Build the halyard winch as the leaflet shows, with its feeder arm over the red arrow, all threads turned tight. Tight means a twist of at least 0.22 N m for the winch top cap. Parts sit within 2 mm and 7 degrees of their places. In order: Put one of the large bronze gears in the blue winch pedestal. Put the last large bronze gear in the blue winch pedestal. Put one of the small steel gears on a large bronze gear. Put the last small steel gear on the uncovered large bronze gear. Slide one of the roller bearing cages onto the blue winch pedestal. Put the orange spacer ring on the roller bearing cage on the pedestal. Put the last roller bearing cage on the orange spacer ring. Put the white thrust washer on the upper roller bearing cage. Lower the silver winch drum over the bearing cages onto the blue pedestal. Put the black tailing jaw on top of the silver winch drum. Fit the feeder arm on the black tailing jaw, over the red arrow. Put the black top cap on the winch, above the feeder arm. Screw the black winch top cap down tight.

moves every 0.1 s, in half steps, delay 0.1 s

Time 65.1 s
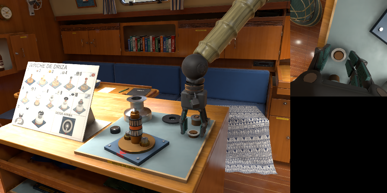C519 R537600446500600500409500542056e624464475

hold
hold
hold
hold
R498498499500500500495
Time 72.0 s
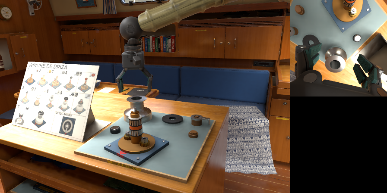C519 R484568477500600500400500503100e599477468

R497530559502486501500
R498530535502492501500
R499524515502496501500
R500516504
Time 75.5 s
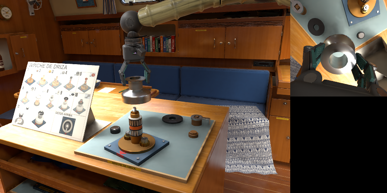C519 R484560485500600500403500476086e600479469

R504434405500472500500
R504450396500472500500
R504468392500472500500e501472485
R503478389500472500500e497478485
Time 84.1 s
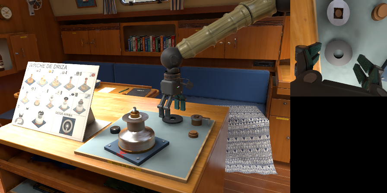C519 R522598481501600500436500423101e629488487

R500516500
R500530500
R498532499500498500500
R498520499
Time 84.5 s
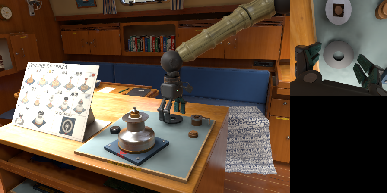C519 R522602481501600500436500423101e628490487

R501510498
hold
hold
R500498500500500500480
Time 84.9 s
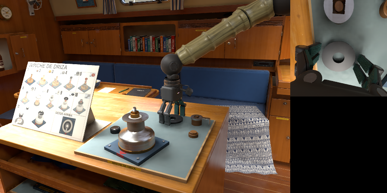C519 R521604481501600500437500423101e627491487

hold
hold
R501500498
hold
R501500498500500500494
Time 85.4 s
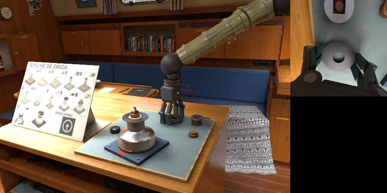C519 R521604481501600500437500423085e628491487

hold
hold
R499482497
R497462496
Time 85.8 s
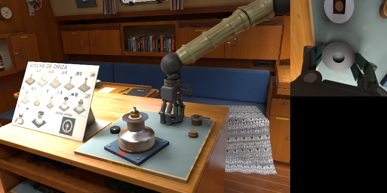C519 R522604481501600500437500423085e628491487

R492438489500498500500e511474497
R485424477500496500500e505472494
R474420459500496500500e491466486
R461422444500494500500e475462478
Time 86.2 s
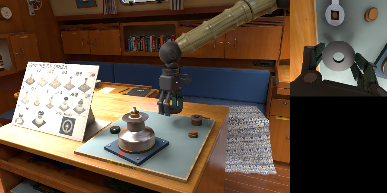C519 R518588476500600500438500421085e628483486

R453430433500492500500e463464472
R450436427500492500500e456468468
R449446424500494500500e449474467
R446452421500492500500e447474464
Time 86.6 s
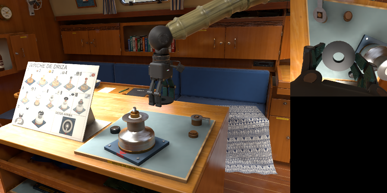C519 R507574461500600500443500418085e619476479

R444454420500492500500e445480463
R445456418500492500500
R447458419500492500500
R448462422500494500500
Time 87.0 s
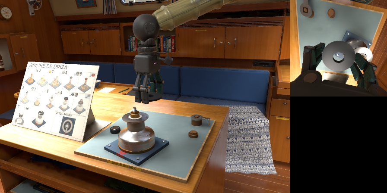C519 R495564443501600500448500415085e607471470

R453474429499496502500e454492463
R462490442499496502500e460502473
R476506463e471508483
R488514480
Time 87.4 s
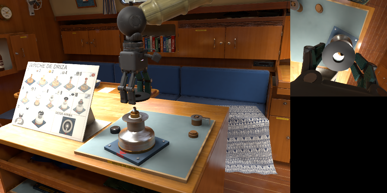C519 R487561431500600500451500413085e598470463

R496516491
R499512497
R501508498
hold
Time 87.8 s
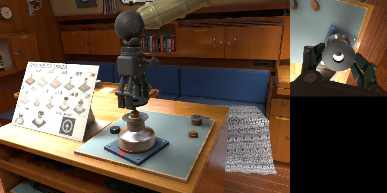C519 R486564430500600500450500413085e596472463

hold
hold
R500498500
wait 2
R500514500
R497528501
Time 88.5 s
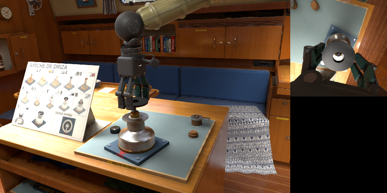C519 R486565430500600500450500413085e596472463

R497532501
R498524499
R501518498
R501514498
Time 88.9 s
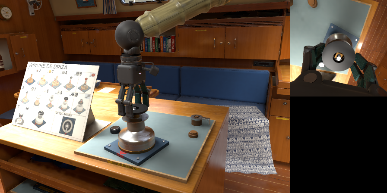C519 R486571430500600500450500413085e595474463

R500516500
R500516500
R500510500
hold
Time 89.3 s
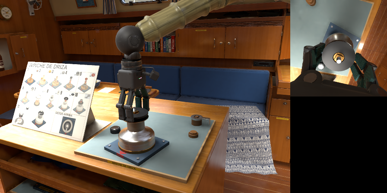C519 R486575430500600500450500413085e594476463

R501498498
hold
R500498500500498500510
R500498500500498500509
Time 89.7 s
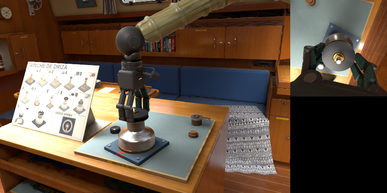C519 R486575430500600500451500413085e594476463

hold
hold
hold
hold
R500484500e504498502
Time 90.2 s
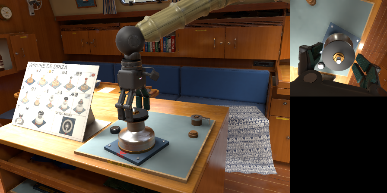C519 R486574430500600500451500413094e594476463

R504466502e510490503
R513450509e523478507
R529444517e537474516
R552458534500498500500e556476531
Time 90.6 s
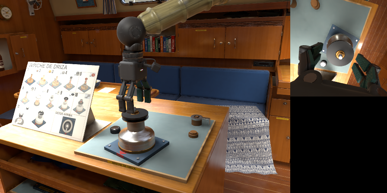C519 R489565432500600500451500413094e599472465

R569482549e571484541
R579504556500498500500e576496546
R581518557501496498466e576506548
R580528554499496497500e574512545
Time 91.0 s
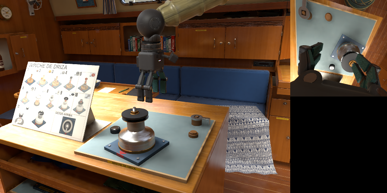C519 R506565444500600500453500412089e616470475

R578532554498496499500e573516542
R578536554e574520540
R576536553501496498500e573520537
R576538553501496498500e572522535
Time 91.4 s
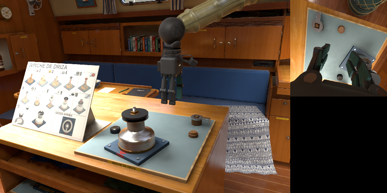C519 R521571454500600499455499411060e629473482

R576536553e574522531
R573538551500498500500e571524528
R568540546500496500500e566528525
R553542536e549526518
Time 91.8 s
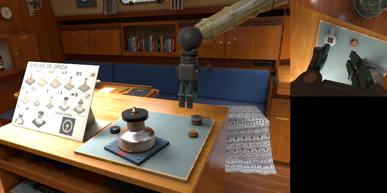C519 R539581467500600499458499409060e649480490

R538542526e529526513
R521534515501500498500
R510526507
R504518502
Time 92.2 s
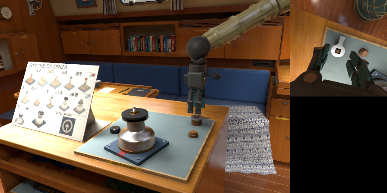C519 R545588471500600499458500409060e653483492

R501512498
R501506498
hold
hold
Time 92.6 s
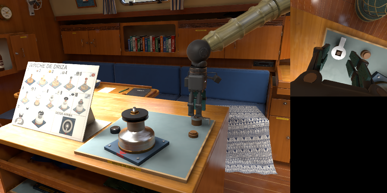C519 R545591471500600500458500409060e653484492

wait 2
R500512500
R501526498
R501526498
R500516500
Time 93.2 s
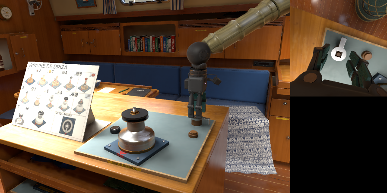C519 R545595471500600500458500409060e652486492

R500506500
hold
R499500497
R499500497500500500480
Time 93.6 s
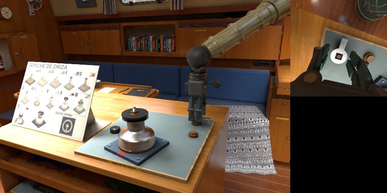C519 R546596471500600500458500409060e651486492

hold
hold
hold
hold
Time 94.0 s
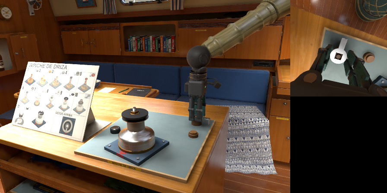C519 R545596471500600500458500409046e651486492

R500498500500500500492
hold
hold
hold
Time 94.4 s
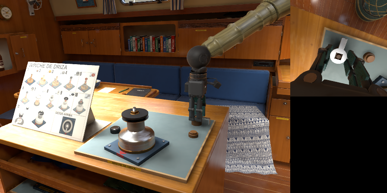C519 R546596471500600499458500409046e651486492

R497480496
R494462495500506500500e504490497
R476452481500518500500e487480491
R455448466500532500500e457472483
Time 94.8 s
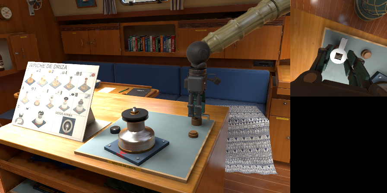C519 R544591470500600499455499411046e652485492

R433446455501548498500e435462473
R425448446501560498500e423456465
R424448443500568500500e422456460
R423446445500574500500e425456457
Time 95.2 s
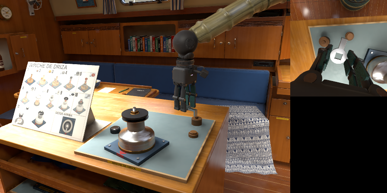C519 R530580460501600500424501435046e639477487

R424448447500578500500e425456453
R425452446500580500500e427456449
R425450446500580500500e429456446
R425448446502578501500e432456440
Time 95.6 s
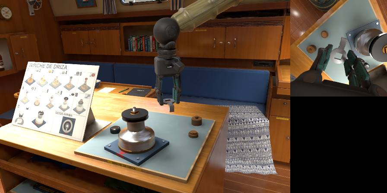C519 R513569449501600500401501489046e623467476

R423448445502574501500e432460436
R424450443499570502500
R425456446499562502500
R429468450500550500500
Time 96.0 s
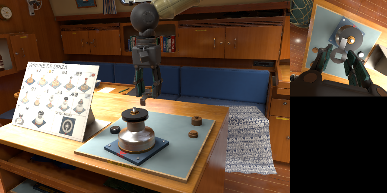C519 R496558437500600500410501543046e607458462

R449498463500534500500
R471528478501522503500e467512481
R489536495
R500530500500502500500
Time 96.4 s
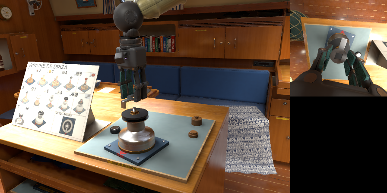C519 R486560430500600500423500563046e595458452

R501520498
R499514497
hold
R502502501
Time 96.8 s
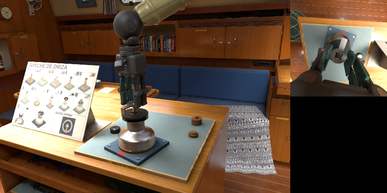C519 R486564430500600500423500563046e594459452

hold
hold
hold
R500510500499500502500
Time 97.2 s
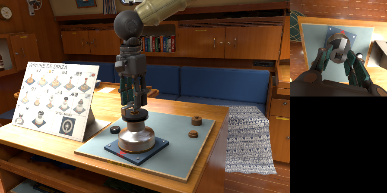C519 R486564430500600500423500563046e594459452

R500524500498500504500
R500526500
R501520498
R501514498
